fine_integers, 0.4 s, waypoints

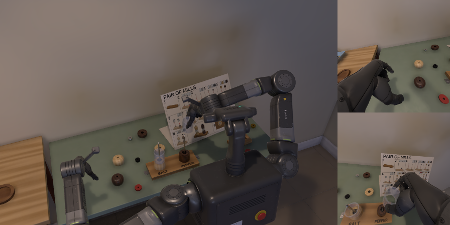R 423 9 263, 16 35 -92, 92 -40 0, 32, tips 15 12 124, 15 73 126, 6 45 62, -10 42 56, -22 42 51. L 372 474 174, 11 -37 -92, -96 -30 0, 47, tips 15 -4 124, 15 -89 125, 7 -43 74, -10 -40 66, -21 -39 59. Base. Camera -531 452 1164, 73 -27 -63, -36 -93 -2
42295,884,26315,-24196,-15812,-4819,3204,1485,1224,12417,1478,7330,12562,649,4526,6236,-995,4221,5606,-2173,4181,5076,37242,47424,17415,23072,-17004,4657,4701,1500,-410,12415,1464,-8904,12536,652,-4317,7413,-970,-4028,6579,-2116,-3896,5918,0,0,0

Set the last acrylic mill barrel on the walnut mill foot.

42301,2350,24611,-24071,-15874,-4870,1703,1572,2495,12272,1617,6067,12341,652,4449,6287,-1050,4171,5668,-2133,4184,5061,37243,47347,17431,23073,-17013,4659,4714,1452,-436,12417,1468,-8956,12535,652,-4315,7420,-972,-4030,6587,-2123,-3889,5903,-6,-10,0
